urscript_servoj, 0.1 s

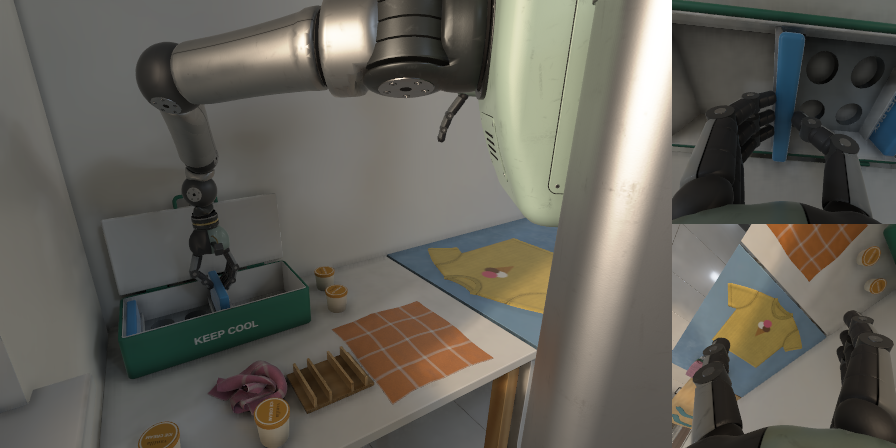R joints 132 -15 -131 73 -49 53 93, 551 103 460, 0 0 -100, 0 100 0, 126, tips 0 -75 145, 23 74 147, 0 74 147, -23 74 147. L joints 71 87 -106 70 -55 12 28, 327 703 133, 1 -3 -100, -65 76 -2, 17, tips 0 17 144, 23 -17 146, 0 -17 146, -23 -17 146. Torso joints 887. Base. Camera -415 216 573, 92 22 -34, 22 -97 -3
servoj([2.3036, -0.2614, -2.2780, 1.2682, -0.8548, 0.9258, 1.6167]) # right
rq_move(0) # right
set_thumb([0.000, -0.075, 0.145]) # right
set_index([0.023, 0.074, 0.147]) # right
set_middle([0.000, 0.074, 0.147]) # right
set_ring([-0.023, 0.074, 0.147]) # right
servoj([1.2307, 1.5129, -1.8584, 1.2222, -0.9618, 0.2080, 0.4820]) # left
rq_move(221) # left
set_thumb([0.000, 0.017, 0.144]) # left
set_index([0.023, -0.017, 0.146]) # left
set_middle([0.000, -0.017, 0.146]) # left
set_ring([-0.023, -0.017, 0.146]) # left
set_torso([0.887])
set_base([0.000, 0.000, 0.0000])

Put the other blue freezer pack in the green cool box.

servoj([1.2127, 1.4952, -1.8656, 1.2157, -0.9413, 0.1954, 0.4974]) # left
rq_move(250) # left
set_thumb([0.000, 0.000, 0.136]) # left
set_index([0.023, -0.007, 0.143]) # left
set_middle([0.000, -0.008, 0.143]) # left
set_ring([-0.023, -0.008, 0.143]) # left
set_base([0.000, 0.000, -0.0004])
